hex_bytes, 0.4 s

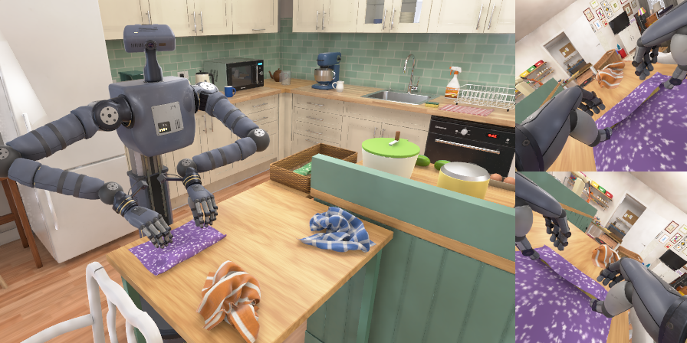R -306 620 902, 38 92 -13, 77 -39 -50, 37, tips 15 21 125, 21 73 125, 4 73 125, -12 73 122, -28 75 109. L -205 620 1001, 12 91 -39, -50 40 77, 38, tips 15 -21 124, 21 -73 125, 4 -73 126, -13 -74 122, -27 -76 109. Base. Camera 679, -1 40 92, 100 2 0

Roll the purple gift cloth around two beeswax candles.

80863F761A267A48279D28008008008008008008008008008008008008008008008119C97625D57B47D59BD800800800800800800800800800800800800800800800800800800
